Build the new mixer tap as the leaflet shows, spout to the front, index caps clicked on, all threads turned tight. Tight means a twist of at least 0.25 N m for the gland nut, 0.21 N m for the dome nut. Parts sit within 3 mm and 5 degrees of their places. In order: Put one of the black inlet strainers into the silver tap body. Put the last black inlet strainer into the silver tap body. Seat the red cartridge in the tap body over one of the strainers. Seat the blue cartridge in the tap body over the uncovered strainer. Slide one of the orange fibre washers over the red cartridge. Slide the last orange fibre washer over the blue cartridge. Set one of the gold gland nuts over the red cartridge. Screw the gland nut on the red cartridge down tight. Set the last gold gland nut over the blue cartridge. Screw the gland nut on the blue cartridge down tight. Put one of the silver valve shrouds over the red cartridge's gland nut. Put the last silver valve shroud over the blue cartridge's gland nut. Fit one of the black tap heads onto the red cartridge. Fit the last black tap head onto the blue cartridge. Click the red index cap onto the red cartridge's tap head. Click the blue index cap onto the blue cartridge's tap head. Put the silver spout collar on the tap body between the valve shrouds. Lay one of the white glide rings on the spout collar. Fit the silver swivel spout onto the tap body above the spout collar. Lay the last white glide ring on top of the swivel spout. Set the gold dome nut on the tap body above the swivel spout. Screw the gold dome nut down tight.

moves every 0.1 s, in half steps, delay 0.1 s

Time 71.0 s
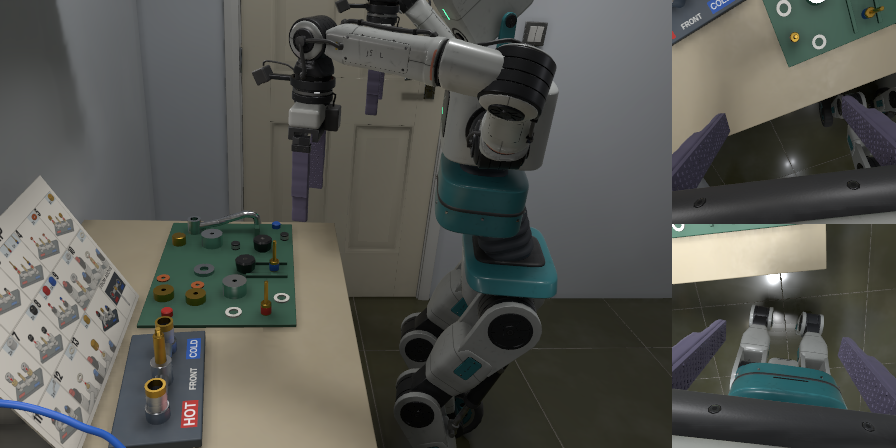C527 R529588566500600500516500599128e547533638 L497606475500600500515500599128e565544444

hold
B500500498
B501500492
B502500484
B503500476
L498500502 B505500469
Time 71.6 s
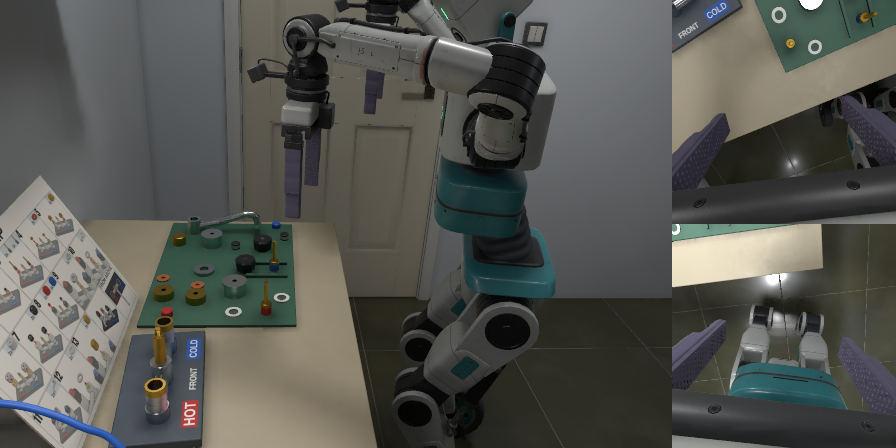C527 R529588569500600500519500598128e548533640 L493606479500600500519500598128e562544445

B506500462
R498500502 B506500455
B507499449
B508499443
L498500502 B508500438
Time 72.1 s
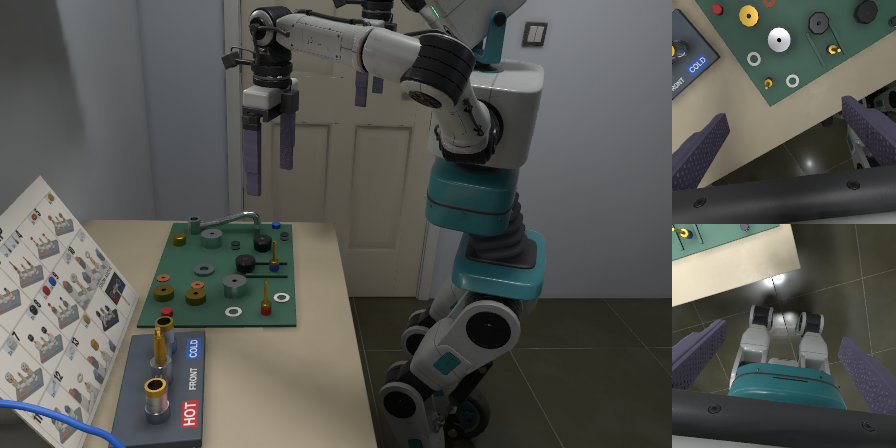C527 R527588583500600500535500594128e558533649 L477606500500600500535500594128e540544454

B509500433
B510499428
B510499425
B510499423
R502500500 B511499421
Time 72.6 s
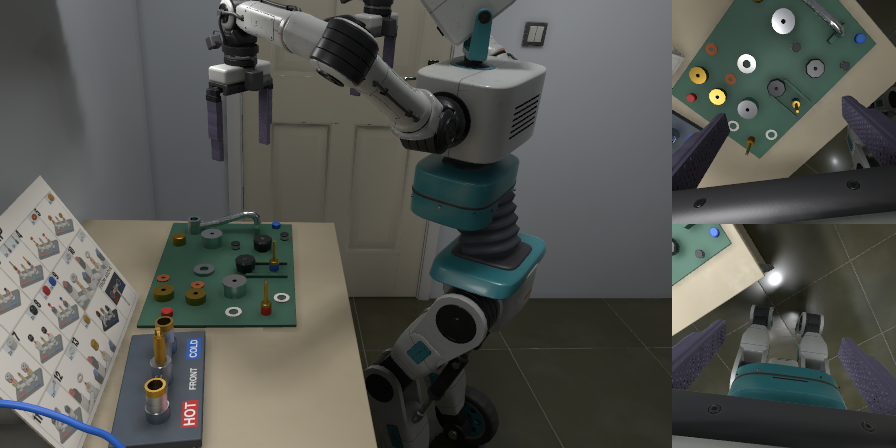C527 R530588605500600500559500580128e577533660 L459606539500600500559500581128e509544477

B511499419
B511499419
B511499419
B511500420
B510500422
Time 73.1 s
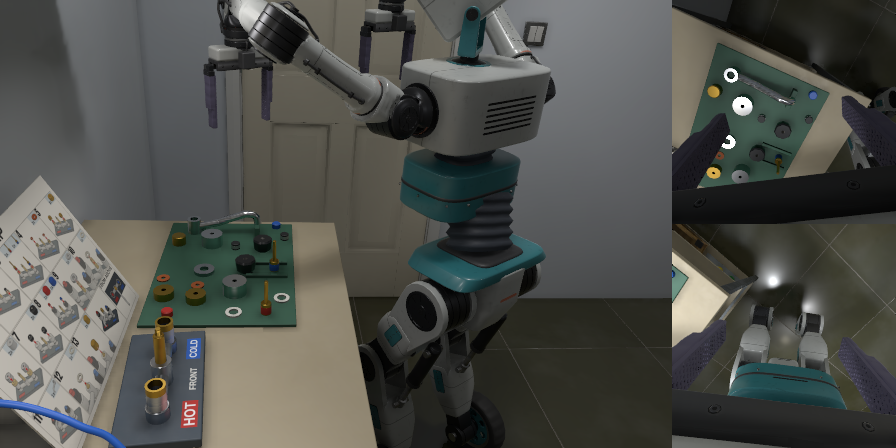C527 R541588628500600500581500558128e602533666 L453606588500600500581500558128e481544513

B510499425
B510499428
B509499432
B508499436
B508500442
